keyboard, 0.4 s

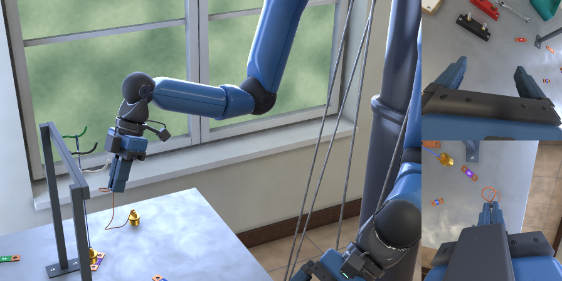R -216 732 1186, -24 92 -32, -64 9 76, 6. L 143 721 742, -67 70 -26, -60 -29 75, 94. Base. Camera 849, 0 46 89, 100 1 0

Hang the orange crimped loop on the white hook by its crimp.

R> d30 r90 w24 k16 q5 j16 x6
